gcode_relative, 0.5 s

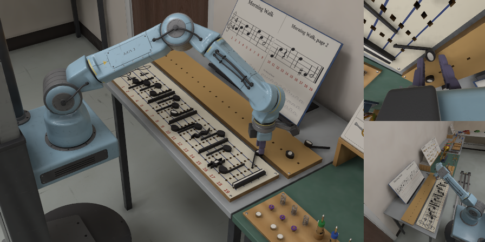R 512 -432 32, 1 1 -100, 48 88 1, 27. Base. Camera -312 -1283 1038, 42 67 -61, 84 -54 -1

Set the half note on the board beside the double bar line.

G91 G1 X1.1 Y2.5 Z-14.7 A0.0 B0.0 C0.0 S17.0
